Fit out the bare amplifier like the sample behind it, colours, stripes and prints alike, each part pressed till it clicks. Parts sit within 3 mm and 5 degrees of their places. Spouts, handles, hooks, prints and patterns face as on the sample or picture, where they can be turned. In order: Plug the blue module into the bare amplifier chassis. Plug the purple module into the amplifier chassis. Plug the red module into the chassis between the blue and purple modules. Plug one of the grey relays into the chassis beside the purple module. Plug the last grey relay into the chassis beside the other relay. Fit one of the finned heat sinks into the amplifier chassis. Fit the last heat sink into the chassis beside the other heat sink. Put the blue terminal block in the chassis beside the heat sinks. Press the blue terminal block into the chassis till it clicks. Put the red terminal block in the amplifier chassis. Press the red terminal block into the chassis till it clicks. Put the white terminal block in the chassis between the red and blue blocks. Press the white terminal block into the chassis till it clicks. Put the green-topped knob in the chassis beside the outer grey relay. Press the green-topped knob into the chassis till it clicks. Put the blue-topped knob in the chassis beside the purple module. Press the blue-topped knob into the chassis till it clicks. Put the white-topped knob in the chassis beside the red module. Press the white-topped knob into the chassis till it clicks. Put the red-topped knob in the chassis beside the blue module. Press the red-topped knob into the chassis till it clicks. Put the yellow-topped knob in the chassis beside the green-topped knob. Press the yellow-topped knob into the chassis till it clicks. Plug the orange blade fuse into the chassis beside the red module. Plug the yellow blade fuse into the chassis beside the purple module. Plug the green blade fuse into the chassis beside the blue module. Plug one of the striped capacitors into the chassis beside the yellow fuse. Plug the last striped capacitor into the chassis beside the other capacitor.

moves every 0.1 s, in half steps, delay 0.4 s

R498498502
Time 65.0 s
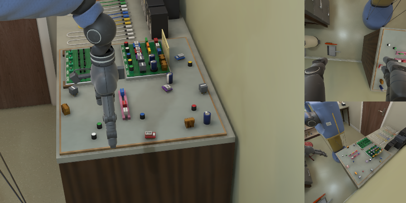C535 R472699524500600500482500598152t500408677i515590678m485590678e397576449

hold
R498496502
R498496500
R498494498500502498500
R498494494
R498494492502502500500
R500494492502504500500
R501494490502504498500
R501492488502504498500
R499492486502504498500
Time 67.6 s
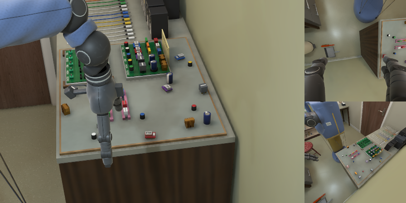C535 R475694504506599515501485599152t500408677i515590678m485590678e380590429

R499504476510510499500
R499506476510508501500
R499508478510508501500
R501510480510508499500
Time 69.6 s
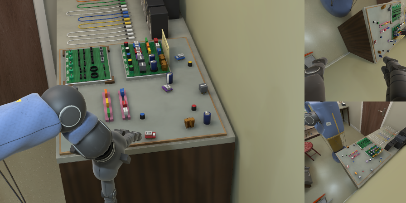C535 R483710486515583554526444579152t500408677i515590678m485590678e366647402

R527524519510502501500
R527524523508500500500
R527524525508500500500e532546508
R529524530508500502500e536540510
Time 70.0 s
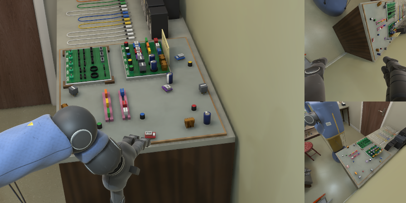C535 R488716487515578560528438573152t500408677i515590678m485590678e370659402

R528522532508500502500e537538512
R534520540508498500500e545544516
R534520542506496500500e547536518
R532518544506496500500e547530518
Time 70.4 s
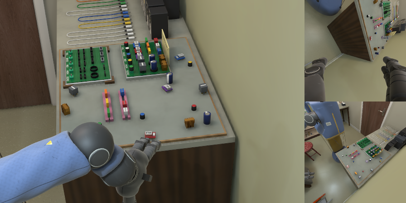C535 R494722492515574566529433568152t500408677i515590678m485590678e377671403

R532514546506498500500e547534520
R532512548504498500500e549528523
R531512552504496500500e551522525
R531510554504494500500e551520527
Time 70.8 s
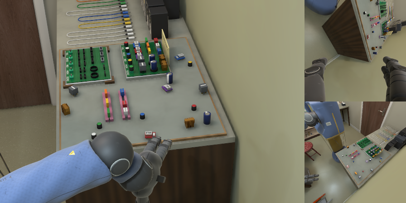C535 R502727499512570570529430565152t500408677i515590678m485590678e386679407

R531506556502494500500e553516529
R531504556502494500500e554512531
R531502558500494500500e552508533
R529500558500494500500e556508535
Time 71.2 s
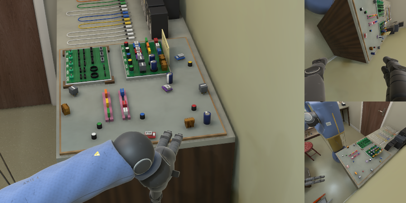C535 R509731510510567573527427563152t500408677i515590678m485590678e397685412

R529498560500494500500e554502535
R529496560498494498500e554496535
R529492558496494498500e552492537
R529490560496494498500e552490539
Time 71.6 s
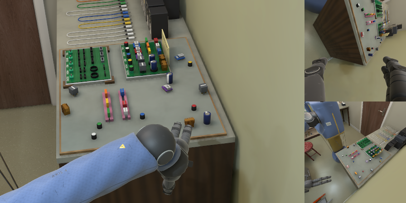C535 R517733522506566575525426563152t500408677i515590678m485590678e409688419

R527488559496494498500e556488541
R525488557496494498500e554486541
R525486555494494498500e548478541
R523486553494494496500e548474539
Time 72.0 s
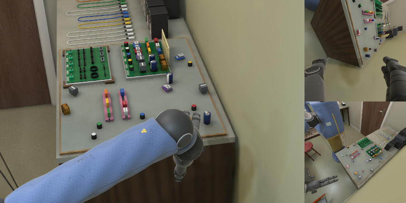C535 R524733535502567574521427565152t500408677i515590678m485590678e422687427

R521484551494492496500e546472540
R520484547492492496500e546472542
R516484545490494495500e544470540
R512486539490494497500e538466538
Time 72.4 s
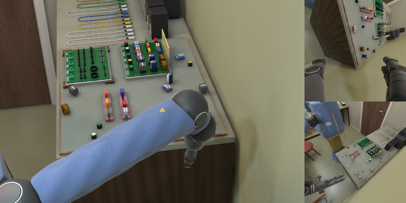C535 R530731547499569572517429568152t500408677i515590678m485590678e433683436

R510488533488494495500e534460534
R508490530488492495500e532460536
R505492524488492495500e526458531
R501498518486492495500e523458529
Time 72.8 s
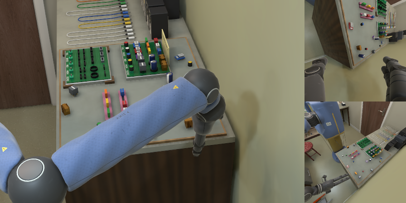C535 R535729557497573568511433573152t500408677i515590678m485590678e443676444

R499498510484492495500e521458527
R498500506484492495500e519464527
R498502500484494495500e515462525
R496502496484494497500e513458523
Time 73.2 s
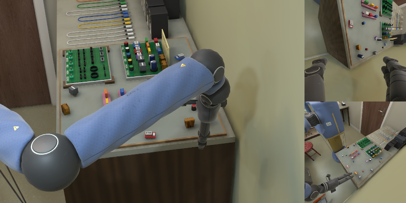C535 R537728564495579561505439579152t500408677i515590678m485590678e449667451

R494500492484492497500e513460525
R497498488484492497500e511462523
R497498486484494497500e511460525
R497496486484494495500e507460520
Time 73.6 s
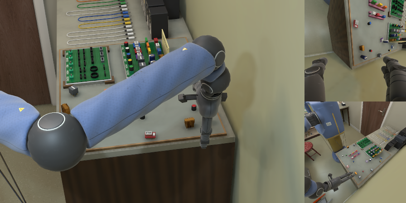C535 R538729564494585552498448585152t500408677i515590678m485590678e452657456

R499496484484494495500e505464518
R499494482486496497500e507462522
R499492480486496497500e505464520
R499492478486496497500e505466520
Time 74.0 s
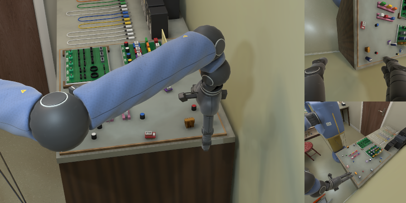C535 R537729561493591541493458591152t500408677i515590678m485590678e454648461

R499492476486496497500e503468518
R501490476486496497500e503470518
R501488478486496497500e503472518
R501488478488498497500e501472516
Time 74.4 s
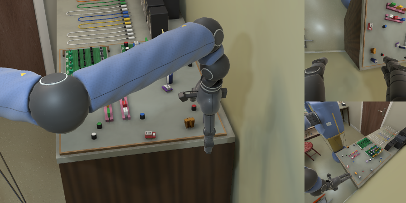C535 R537729557495595531488468594152t500408677i515590678m485590678e454639464

R499488476488498497500e499472514
R499488476488498497500e499474514
R501486478490498497500e499474514
R501486478490498497500e499476514
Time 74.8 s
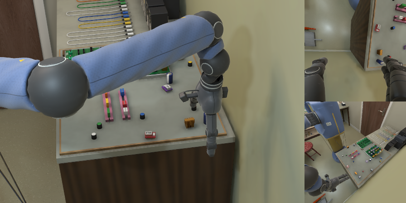C535 R538728551495597522484478596152t500408677i515590678m485590678e454632467

R499486478490498497500e499480512
R499488480490498497500e501484512
R499488482492500498500e501484512
R499488482492500500500e499486510
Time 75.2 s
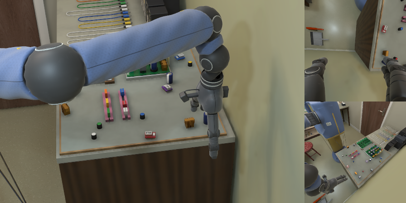C535 R539726545497599514483485597152t500408677i515590678m485590678e453625469

R499486482494500500500e501488510
R499488484494500500500e501488510
R499490488494498498500e501490510
R499490490494498498500e502494508
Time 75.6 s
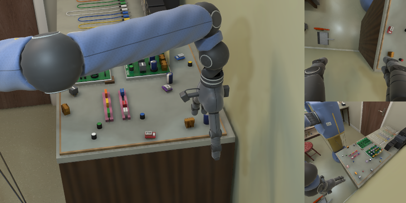C535 R539724540499600508482492598152t500408677i515590678m485590678e452620470

R499490490e502496506
R498492492496500500500e502494508
R498494494
R498494496
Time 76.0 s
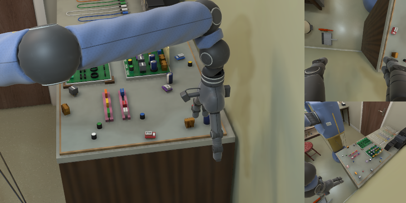C535 R540722536499600503481496598152t500408677i515590678m485590678e451616472

R496494498498500500500
hold
R498496502
hold
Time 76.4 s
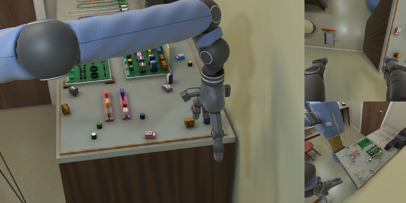C535 R540721534500600501480499598152t500408677i515590678m485590678e451614473

hold
hold
hold
hold
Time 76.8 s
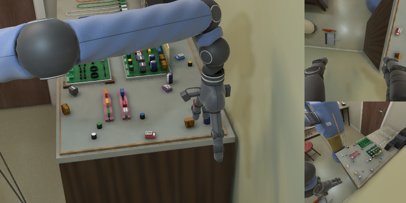C535 R540721533499600500480500598152t500408677i515590678m485590678e451614473

R496494504
R494492504
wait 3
B500501500
B499507498
B497516496
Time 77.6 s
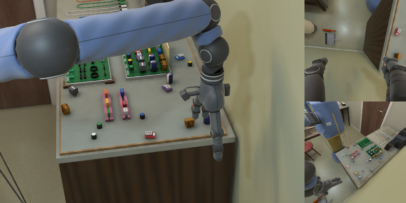C535 R539720533500600500480500598152t500408677i515590678m485590678e451614473

R496494506 B495525493
B493535491
B492543489
B491550487
B490557485
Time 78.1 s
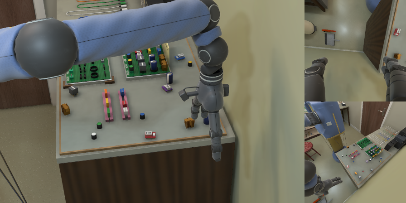C535 R538721534499600500481500598152t500408677i515590678m485590678e449614475

B489561484
B488564484
B488566484
B488566483
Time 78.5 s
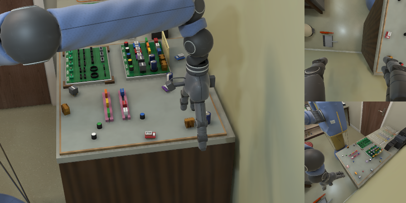C535 R529720545500600500484500599152t500408677i515590678m485590678e438613488

B488565483
B489561484
B490556486
B491550487
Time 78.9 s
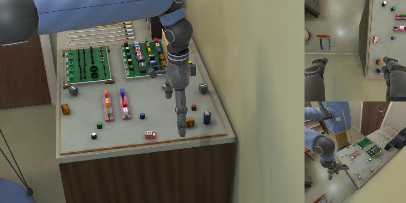C535 R517720561500600500489500599152t500408677i515590678m485590678e423614508

B492544489
B493535491
B495526493
B497516496
